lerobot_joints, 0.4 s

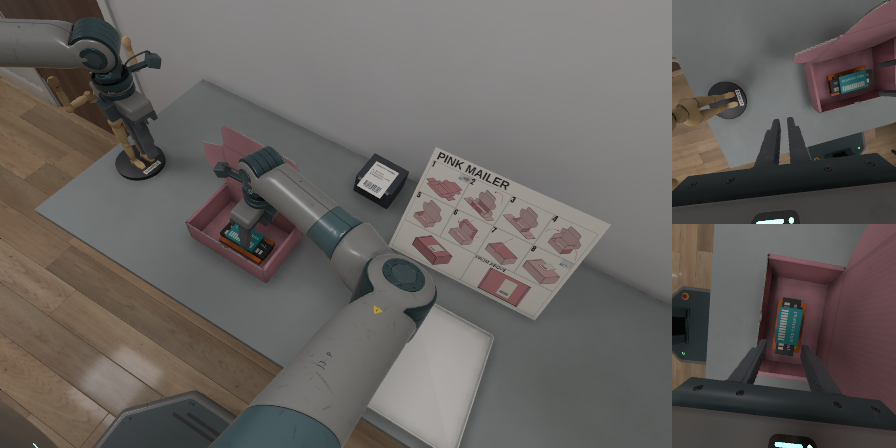R joints 69 13 -91 84 73 -73 -17, 603 47 116, 0 17 -99, 100 -2 0, 63. L joints 77 53 -85 102 81 -84 40, 601 328 230, 2 -3 -100, -15 -99 2, 14. Torso joints 826. Base. Camera 239 -290 918, 51 19 -84, 48 -87 10
{"right_j1.pos": 69.2, "right_j2.pos": 13.3, "right_j3.pos": -91.0, "right_j4.pos": 84.0, "right_j5.pos": 73.0, "right_j6.pos": -72.9, "right_j7.pos": -17.0, "right_grip.pos": 49, "left_j1.pos": 77.0, "left_j2.pos": 53.4, "left_j3.pos": -85.3, "left_j4.pos": 102.4, "left_j5.pos": 80.9, "left_j6.pos": -83.9, "left_j7.pos": 40.3, "left_grip.pos": 11, "t1.pos": 826.2, "forward.pos": 0.0, "left.pos": 0.0, "turn_left.pos": 0.0}

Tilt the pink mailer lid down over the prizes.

{"right_j1.pos": 62.6, "right_j2.pos": 28.9, "right_j3.pos": -85.0, "right_j4.pos": 93.9, "right_j5.pos": 76.4, "right_j6.pos": -60.7, "right_j7.pos": -26.6, "right_grip.pos": 0, "left_j1.pos": 78.9, "left_j2.pos": 52.9, "left_j3.pos": -81.8, "left_j4.pos": 101.0, "left_j5.pos": 86.0, "left_j6.pos": -80.0, "left_j7.pos": 5.4, "left_grip.pos": 24, "t1.pos": 826.5, "forward.pos": 0.0, "left.pos": -0.1, "turn_left.pos": 0.0}
